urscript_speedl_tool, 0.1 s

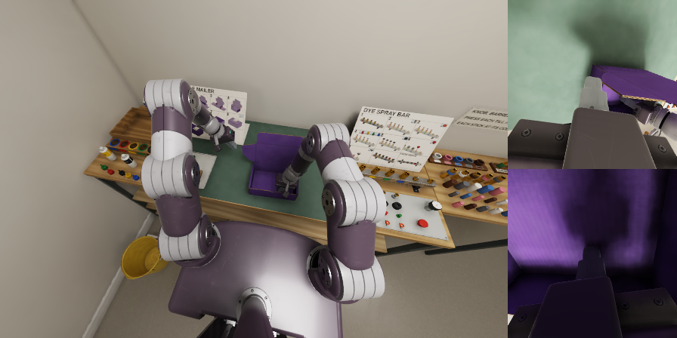R 132 813 383, -22 98 1, 97 22 -12, 0. L -96 646 537, 44 89 13, 90 -43 -11, 0. Base. Camera 1681, 0 85 53, 100 0 0

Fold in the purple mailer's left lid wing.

speedl(in_tool([0.000, 0.000, 0.000, 0.00, 0.00, 0.00]), a=5) # right
rq_move(255) # right
speedl(in_tool([0.007, 0.140, 0.067, 0.00, 0.00, 0.00]), a=5) # left
rq_move(255) # left
set_base([0.000, 0.000, 0.00])
